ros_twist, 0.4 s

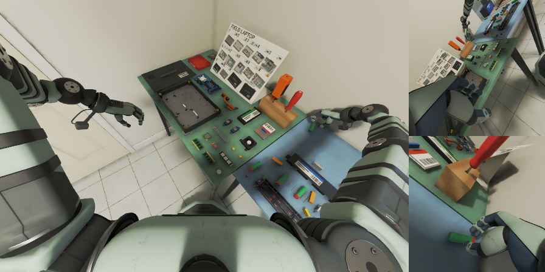R 546 -583 45, 0 0 -100, 94 34 0, 18, tips 12 24 104, 20 54 105, 6 55 105, -8 34 56. L 445 273 180, 0 0 -100, -34 94 0, 30, tips 12 -18 104, 18 -61 105, 3 -61 105, -10 -61 102. Base. Head 0 58. Camera 123 -2 607, 53 0 -85, 0 -100 0

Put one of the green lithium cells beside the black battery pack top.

right_twist: {linear: {x: 0.001, y: 0.003, z: 0.001}, angular: {x: 0.00, y: 0.00, z: 0.00}}
right_gripper: {position: 0.018}
right_thumb: {thumb_x: 0.000, thumb_y: 0.000, thumb_z: 0.000}
right_index: {index_x: 0.000, index_y: 0.000, index_z: 0.000}
right_middle: {middle_x: 0.000, middle_y: 0.000, middle_z: 0.000}
right_ring: {ring_x: 0.000, ring_y: 0.000, ring_z: 0.000}
left_twist: {linear: {x: 0.000, y: 0.000, z: 0.000}, angular: {x: 0.00, y: 0.00, z: 0.00}}
left_gripper: {position: 0.031}
left_thumb: {thumb_x: 0.000, thumb_y: 0.000, thumb_z: 0.000}
left_index: {index_x: 0.000, index_y: 0.000, index_z: 0.000}
left_middle: {middle_x: 0.000, middle_y: 0.000, middle_z: 0.000}
left_ring: {ring_x: 0.000, ring_y: 0.000, ring_z: 0.000}
cmd_vel: {linear: {x: 0.000, y: 0.000}, angular: {z: 0.000}}
head: {pan: 0.00, tilt: 0.00}
